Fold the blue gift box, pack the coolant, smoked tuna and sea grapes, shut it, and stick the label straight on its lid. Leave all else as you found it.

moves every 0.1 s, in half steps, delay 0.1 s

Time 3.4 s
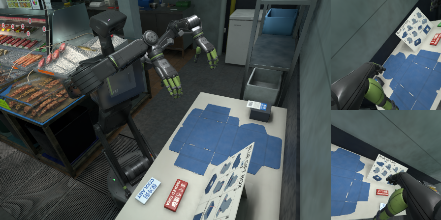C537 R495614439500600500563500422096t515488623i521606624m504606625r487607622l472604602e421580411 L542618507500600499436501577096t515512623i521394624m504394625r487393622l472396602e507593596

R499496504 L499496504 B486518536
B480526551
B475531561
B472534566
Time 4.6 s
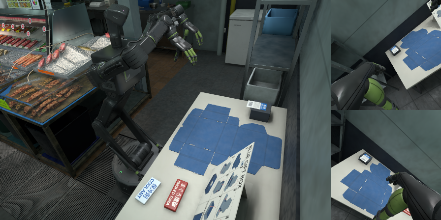C537 R516613511500600499587500451096t515488623i521606624m504606625r487607622l472604602e459581455 L535618591501600499412501548096t515512623i521394624m504394625r487393622l472396602e470593660

hold
hold
hold
hold
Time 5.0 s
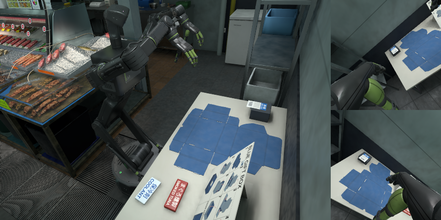C537 R517614508500600500587500451096t515488623i521606624m504606625r487607622l472604602e459580455 L536618589500600500412500548096t515512623i521394624m504394625r487393622l472396602e471593659

hold
hold
hold
hold
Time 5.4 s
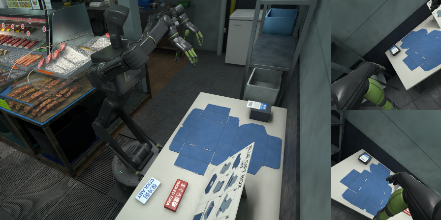C537 R517614509500600500587500451096t515488623i521606624m504606625r487607622l472604602e459580455 L536618590500600499412501548096t515512623i521394624m504394625r487393622l472396602e471593659

R497500503504500501500
R499508510510502501500
R499516515520504505500
R500522519531506509500e506520489
